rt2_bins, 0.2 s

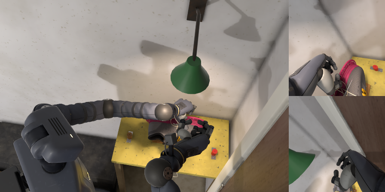R 477 -149 694, 52 80 -31, 83 -56 -4, 6, tips 18 32 106, 18 62 108, 6 44 74, -10 40 66, -21 39 59. L 654 43 269, 23 -3 -97, -95 -21 -22, 5, tips 18 -33 106, 18 -61 108, 6 -44 74, -10 -40 66, -21 -39 60. Base. Camera 119 -448 1487, 28 47 -83, 87 -50 1

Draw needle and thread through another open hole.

0 139 142 96 112 142 127 241 128 129 128 128 128 128 128 128 128 128 128 128 128 128 128 125 124 125 132 138 152 241 128 128 128 128 128 128 128 128 128 128 128 128 128 128 128 128 128 128
